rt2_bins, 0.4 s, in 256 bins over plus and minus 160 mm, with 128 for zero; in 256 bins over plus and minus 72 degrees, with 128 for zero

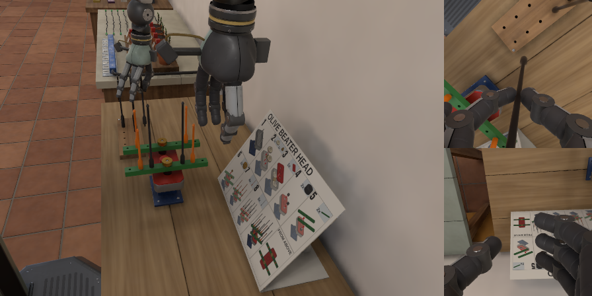R 505 -356 477, -1 1 -100, 0 100 1, 34, tips 0 -26 145, 23 25 147, 0 26 147, -23 25 147. L 434 231 258, -6 -5 -100, 69 72 -8, 2, tips 0 11 144, 23 -83 143, 0 -9 146, -23 -78 145. Base. Camera 356 -762 746, 29 76 -59, 95 -30 8

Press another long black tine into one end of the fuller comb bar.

0 128 128 128 128 128 128 186 128 128 128 128 128 128 128 128 128 128 128 128 150 74 172 128 128 138 255 128 128 128 128 131 129 128 128 128 128 128 128 128 128 128
